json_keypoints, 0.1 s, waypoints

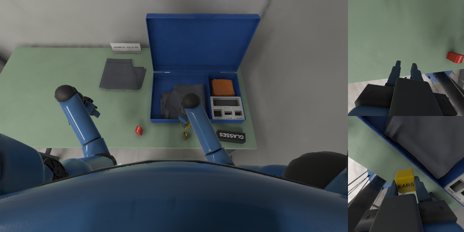R 407 -68 124, 0 1 -100, 76 -64 -1, 45. L 441 423 162, 9 0 -100, -35 -94 -3, 30. Base. Head 0 66. Camera 90 0 912, 41 0 -91, 0 -100 0
{"right": {"points": [407.8, -68.7, 243.7, 382.6, -47.1, 123.9, 432.3, -89.0, 123.5]}, "left": {"points": [430.2, 423.6, 281.1, 432.4, 400.0, 160.9, 449.9, 446.4, 162.3]}, "base": [0.0, 0.0, 0.000], "head": [0.000, 1.148]}

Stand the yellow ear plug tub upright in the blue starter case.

{"right": {"points": [414.4, -83.1, 243.5, 394.4, -64.4, 123.5, 433.9, -102.8, 123.6]}, "left": {"points": [430.8, 423.7, 281.1, 432.1, 400.1, 160.9, 450.3, 446.2, 162.3]}, "base": [0.0, 0.2, 0.000], "head": [0.002, 1.146]}
